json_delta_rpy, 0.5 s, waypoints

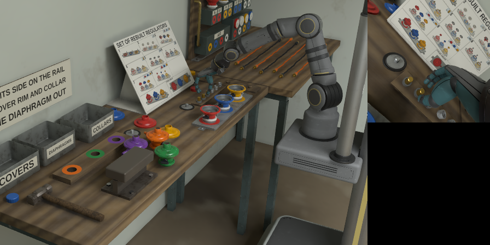R 547 9 43, 0 0 -100, 100 -3 0, 28, tips 13 19 104, 20 60 105, 5 60 105. Base. Camera -238 1887 850, 38 -82 -42, -90 -44 4

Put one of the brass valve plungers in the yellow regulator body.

{"arm": {"position": {"x": -0.1, "y": 0.3, "z": -10.5}, "grip": 0.30, "thumb": {"thumb_x": 0.0, "thumb_y": 3.0, "thumb_z": 0.0}, "index": {"index_x": 0.0, "index_y": -3.0, "index_z": 0.0}, "middle": {"middle_x": 0.0, "middle_y": -3.0, "middle_z": 0.0}}, "base": {"forward": 0.1, "left": 0.0, "turn_left": 0.0}}
